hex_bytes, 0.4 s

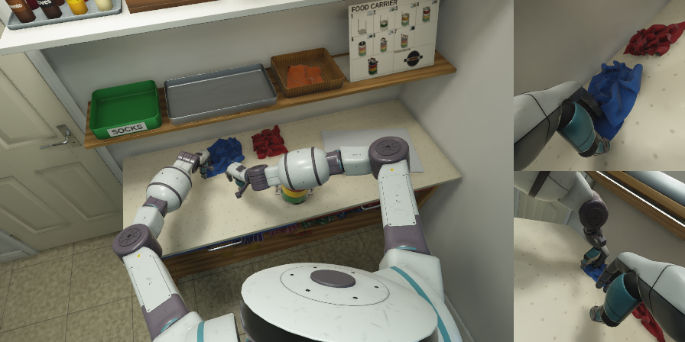R -119 1110 726, -10 99 13, -60 -17 78, 42, tips 21 27 153, 30 89 155, 6 90 155. L -285 1208 871, -1 100 2, -9 2 -100, 52, tips 21 -22 154, 30 -94 154, 6 -94 154. Base. Camera 2036, -2 81 58, 100 2 0

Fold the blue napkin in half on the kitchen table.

800800800800800800A568008008008008008008008008007F67CE7AE8638147C7900800800800800800800800800800800800800
